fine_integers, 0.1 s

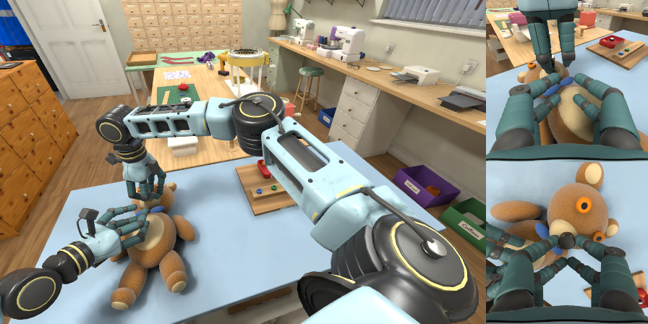R 573 -147 115, -3 -3 -100, 54 -84 0, 19, tips 19 -18 131, 19 18 130, -19 7 128, -19 -7 127. L 522 -85 116, 39 -86 -34, -91 -42 0, 19, tips 19 18 131, 19 -18 131, -19 -18 131, -19 18 131. Base. Head -44 39. Camera 112 -59 553, 55 -54 -64, -70 -72 0
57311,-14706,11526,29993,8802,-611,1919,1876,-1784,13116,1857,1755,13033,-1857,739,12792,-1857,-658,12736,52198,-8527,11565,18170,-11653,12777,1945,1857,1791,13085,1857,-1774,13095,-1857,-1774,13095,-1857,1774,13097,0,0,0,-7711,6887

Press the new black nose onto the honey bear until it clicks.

57363,-14771,11753,29959,8808,-795,455,1875,-983,12898,1857,443,12611,-1857,539,12698,-1857,-461,12642,52293,-8513,11302,18210,-11703,12746,1990,1857,1760,13086,1857,-1839,13136,-1857,-1839,13136,-1857,1834,13071,-4,8,0,-7705,6887
